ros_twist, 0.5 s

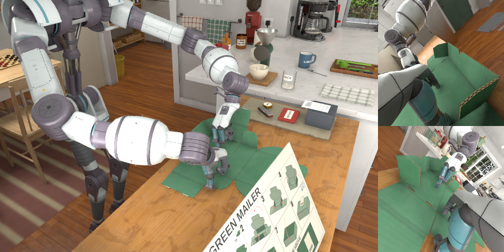R 829 -188 12, 18 8 -98, 5 100 9, 38, tips 22 17 141, 23 97 143, 8 54 93. L 765 16 22, 18 -1 -98, 6 100 0, 52, tips 19 -8 153, 20 -106 154, 9 -54 91. Base. Camera 1133 -930 725, -42 74 -52, 87 48 -2

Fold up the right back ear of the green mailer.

right_twist: {linear: {x: 0.000, y: 0.014, z: 0.072}, angular: {x: 0.00, y: 0.00, z: 0.00}}
right_gripper: {position: 0.026}
right_thumb: {thumb_x: 0.000, thumb_y: 0.004, thumb_z: -0.001}
right_index: {index_x: 0.000, index_y: 0.000, index_z: 0.000}
right_middle: {middle_x: 0.000, middle_y: 0.000, middle_z: 0.000}
left_twist: {linear: {x: 0.000, y: 0.000, z: 0.000}, angular: {x: 0.00, y: 0.00, z: 0.00}}
left_gripper: {position: 0.050}
left_thumb: {thumb_x: 0.000, thumb_y: 0.000, thumb_z: 0.000}
left_index: {index_x: 0.000, index_y: 0.000, index_z: 0.000}
left_middle: {middle_x: 0.000, middle_y: 0.000, middle_z: 0.000}
cmd_vel: {linear: {x: 0.000, y: 0.000}, angular: {z: 0.002}}
